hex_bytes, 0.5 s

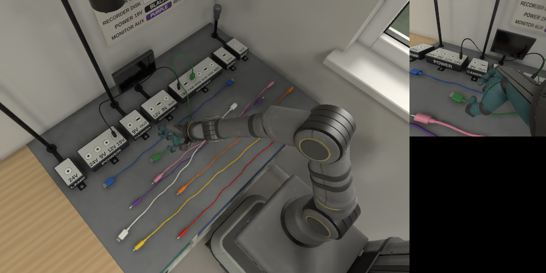R -97 790 358, -43 84 -31, -60 -1 80, 18, tips 14 18 90, 14 61 92, 6 37 62. Base. Camera 1655, 4 90 44, 100 -5 0

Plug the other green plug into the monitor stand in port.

7FD7FD80E80B7FC7F7C5C800800800800800800800800800800800800
